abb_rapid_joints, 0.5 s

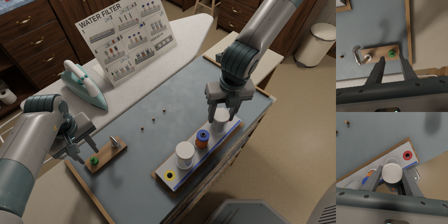R joints 115 25 -118 126 -81 64 132, 460 -92 128, 0 0 -100, -62 -78 0, 58. L joints 101 40 -112 84 -80 76 -140, 687 305 101, 0 0 -100, 0 100 0, 43. Torso joints 744. Base. Camera 304 285 738, 41 -37 -83, -70 -71 -3
T_ROB_R: MoveAbsJ [114.8,25.4,-118.4,126.3,-81.0,63.7,131.6], vmax, fine, tool0;
T_ROB_R: g_MoveTo 57.8;
T_ROB_L: MoveAbsJ [101.4,40.3,-112.1,83.8,-79.7,76.3,-139.5], vmax, fine, tool0;
T_ROB_L: g_MoveTo 42.7;
Set_torso [744.4];
Set_base [0.0,0.0,0.0];

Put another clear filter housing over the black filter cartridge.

T_ROB_R: MoveAbsJ [116.4,24.5,-120.7,126.1,-80.2,61.4,164.9], vmax, fine, tool0;
T_ROB_R: g_MoveTo 53.2;
T_ROB_L: MoveAbsJ [101.3,40.3,-112.1,83.8,-79.8,76.2,-139.5], vmax, fine, tool0;
Set_torso [745.4];
Set_base [0.2,-0.1,0.0];
